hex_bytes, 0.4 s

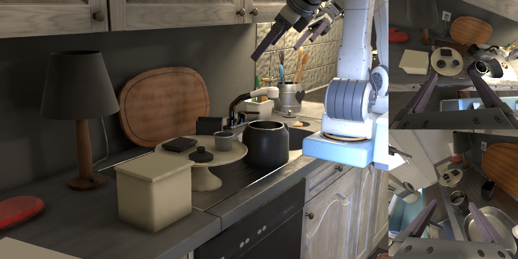R 405 125 1610, -61 54 -57, -43 38 82, 80. L 168 90 1033, -39 68 62, 58 -34 74, 80. Camera 521, 0 27 96, 100 1 0

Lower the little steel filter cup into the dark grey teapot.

7FF8007FF800800800000794843B517E75EAA6A000
